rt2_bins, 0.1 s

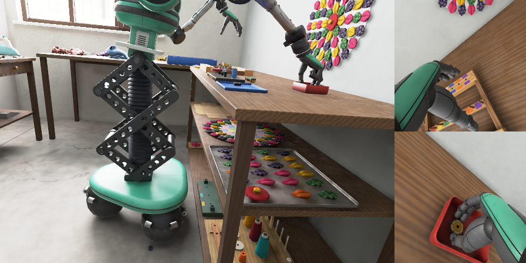R 699 -196 825, 1 0 -100, 100 -1 1, 32, tips 15 24 124, 24 70 125, 6 70 126, -10 41 59, -22 40 54. L 468 392 1051, 0 0 -100, -100 0 0, 96, tips 15 12 123, 21 -106 124, 4 -106 125, -13 -107 122, -28 -104 102. Base. Camera 119 -1169 916, 12 94 -31, 99 -10 9

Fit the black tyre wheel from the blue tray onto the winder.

0 128 128 128 128 128 128 170 128 128 128 128 128 128 128 128 128 128 128 128 128 128 128 128 128 128 128 128 128 0 128 128 128 128 128 128 128 128 128 128 128 128 128 128 128 128 128 128
